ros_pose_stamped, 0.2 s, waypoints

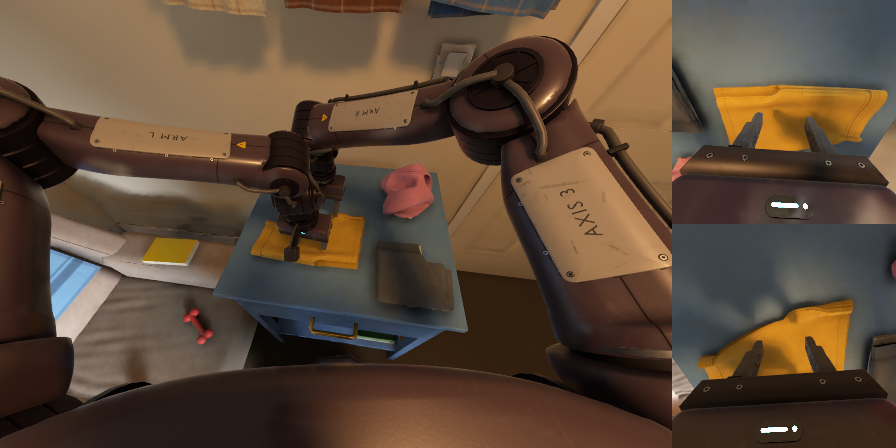R 553 25 69, 0 0 -100, -25 -97 0, 60. L 440 57 73, 15 -4 -99, 24 97 0, 60. Base. Camera 131 -1 563, 60 -1 -80, -2 -100 0
right_pose: {position: {x: 0.5534, y: 0.0253, z: 0.0689}, orientation: {x: 0.992, y: -0.124, z: -0.001, w: 0.001}}
right_gripper: {position: 0.0596}
left_pose: {position: {x: 0.4402, y: 0.0573, z: 0.0735}, orientation: {x: 0.122, y: 0.989, z: -0.009, w: 0.079}}
left_gripper: {position: 0.0603}
base: {forward: 0.0000, left: 0.0000, turn_left: 0.000}

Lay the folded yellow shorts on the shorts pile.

right_pose: {position: {x: 0.5517, y: 0.0282, z: 0.0672}, orientation: {x: 0.996, y: -0.093, z: -0.001, w: 0.002}}
left_pose: {position: {x: 0.4399, y: 0.0488, z: 0.0688}, orientation: {x: 0.092, y: 0.992, z: -0.007, w: 0.083}}
